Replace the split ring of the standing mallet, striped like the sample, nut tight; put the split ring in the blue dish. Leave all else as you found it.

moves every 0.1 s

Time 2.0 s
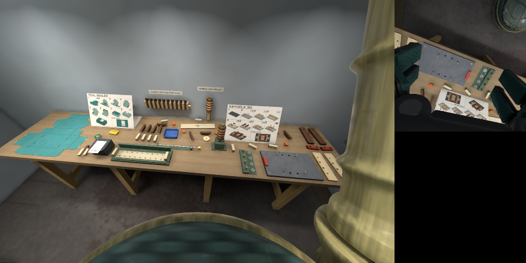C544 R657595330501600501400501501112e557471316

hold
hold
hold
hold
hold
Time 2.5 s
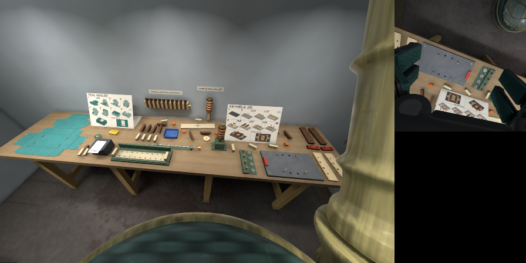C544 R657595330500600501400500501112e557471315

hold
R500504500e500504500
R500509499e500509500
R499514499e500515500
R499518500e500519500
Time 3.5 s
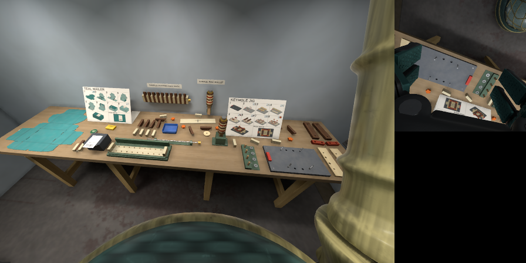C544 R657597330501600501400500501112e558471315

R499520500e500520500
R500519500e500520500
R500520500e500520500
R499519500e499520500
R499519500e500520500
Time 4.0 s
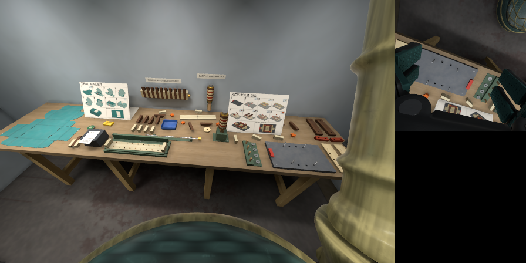C544 R657597330500600500400500501112e558471315

R499518500e500520499
R500520500e500521500
R500520500e500521500
R500521500e500521500
R499520500e500521500
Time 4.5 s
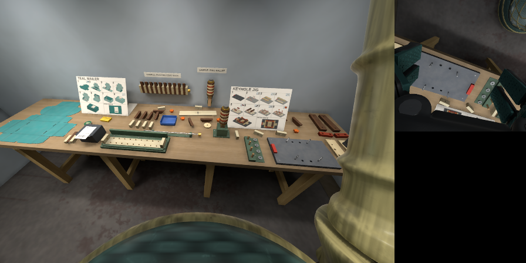C544 R657597330501600500400500501112e558470315

R499520499e500520500
R499519499e500520500
R500518500e499520499
R500515500e497520499
R500509500e497515499
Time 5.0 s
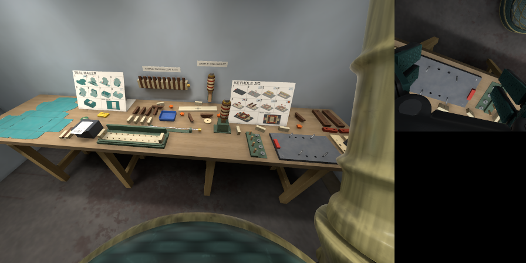C544 R657596330500600500400500501112e557471314

R499504500
hold
hold
hold
hold
hold
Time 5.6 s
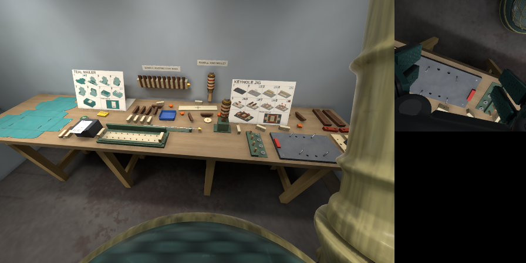C544 R657595330500600500400500501112e557471314

hold
R499500501
R498501502500501500500
R496501504499502500500e500500500
R495502505499503501500e500499499
R494502507499503501500e500500499
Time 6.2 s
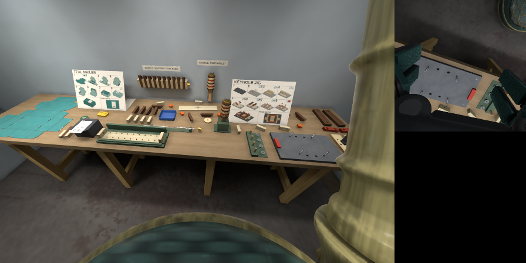C544 R655596331500600500400500504112e557471314

R493503508499503501500e500500499
R491503510499504501500e499500500
R490504511498505501500e499500500
R489504512498505501500e500500500
R488504513498506501500e500499499
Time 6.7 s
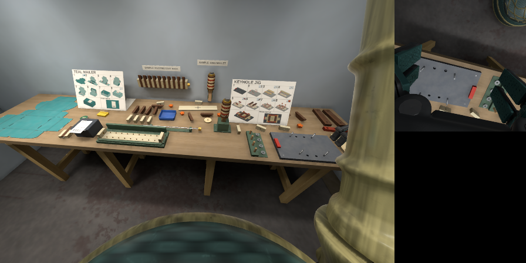C544 R651598337498600497401498512112e556471314

R486505515498506501500e501499499
R485506516497506501500e501499499
R484506517497507501500e502500499
R483507519497507501500e503499499
R482507520497506501500e505499499
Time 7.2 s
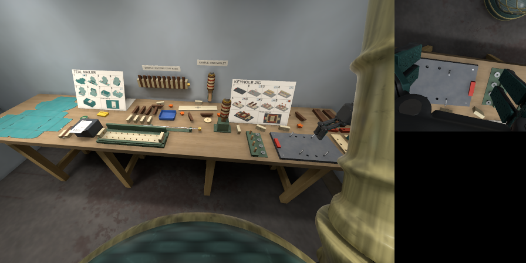C544 R642602348495599491403498526112e556471314

R480507521497506501500e506499499
R479507522496507500500e506499498
R478507524496507499500e507499498
R476507525497507499500e507499499
R475505526498507499500e507499498
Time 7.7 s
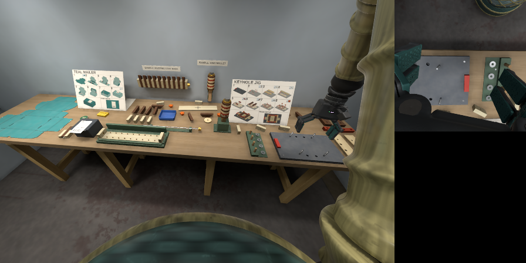C544 R631605359495599485407501537112e559471314

R474504526498507499500e508499498
R472503527498508498500e508499498
R470502528498508497500e508499498
R469500529499508497500e508499497
R468498529500509497500e508498497
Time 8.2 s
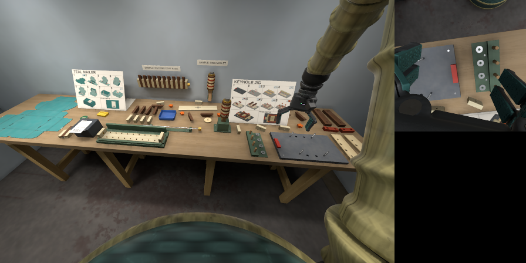C544 R614607376497598482415507552112e562471313

R466497529501509497500e509498498
R465497528501509497500e510499498
R465496528501510496500e510500499
R464495527502510496500e510501499
R463494526502510497500e510501500
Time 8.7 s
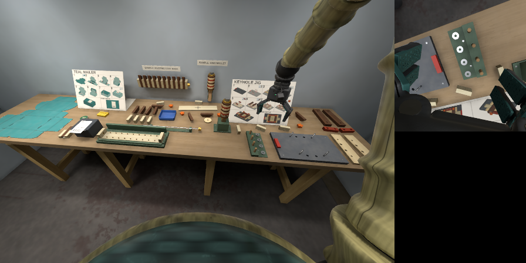C544 R597605391501599483425512565112e566471313

R463494525502511497500e511502501
R464495523502512497500e512503502
R465497520502512498500e514505504
R467499517501512498500e516507506
R469501515500513498500e517509508
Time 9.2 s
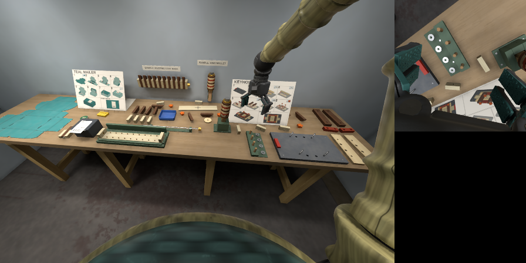C544 R576603404503599485444514582112e571473315

R471503514500514499500e517511510
R473502513500514499500e517511509
R475500512501514498500e518511509
R476498512501514498500e517512509
R477496512501515498500e516512508
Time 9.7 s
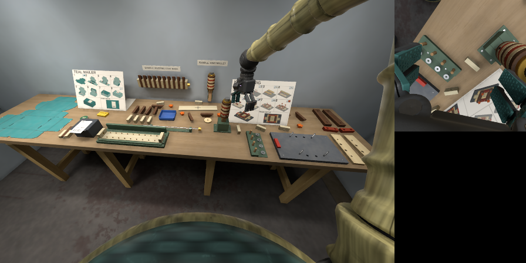C544 R563603410503599485466515593112e580480321

R478496512502515498500e516512508
R480495512502514498500e516511507
R481494512502514499500e515511507
R480490515503514499500e514511506
R480489515504513499500e513510505
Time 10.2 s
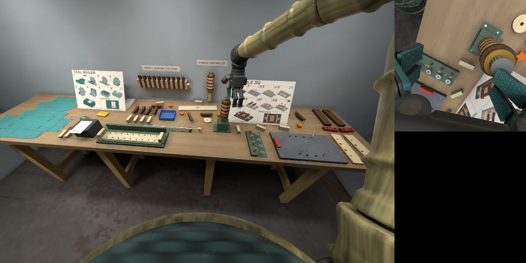C544 R552599417503599488497512599110e587486325

R483491512504512499500e513510505
R489491510503513500500e513510505
R492490510503513500500e513510504
R492490510503512500500e512509504
R491490509503512500500e511508503
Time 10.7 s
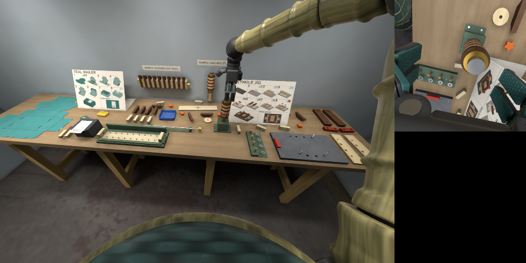C544 R546594423502600493521507598112e593491327

R493490508503511500500e510508503
R495491508503510500500e509508503
R496492508502510500500e508507503
R496492507502509500500e507506502
R497492506502508500500e507505501
